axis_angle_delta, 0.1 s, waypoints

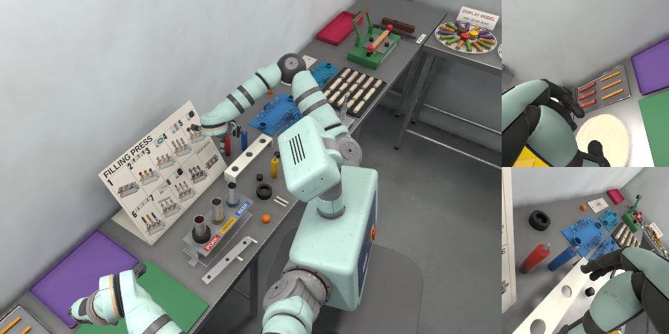R 479 -290 175, -1 -2 -100, -13 -99 2, 78, tips 12 -6 104, 20 84 105, 5 85 105. L 452 439 335, 0 0 -100, -97 -26 0, 21, tips 14 -16 90, 14 -62 92, 5 -37 63. Base. Camera 34 626 1181, 25 -62 -75, -93 -37 0

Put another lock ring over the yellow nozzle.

right position: 6.1 -12.6 -3.0; rotation: -0.02 -0.01 1.00 11.0; gripper: 7.8; thumb: 0.0 0.0 0.0; index: 0.0 0.0 0.0; middle: 0.0 0.0 0.0
left position: 0.0 0.0 0.0; rotation: -0.19 -0.45 0.87 0.8; gripper: 2.1; thumb: 0.0 0.0 0.1; middle: 0.0 0.0 0.0
base: 0.0 0.0 0.0
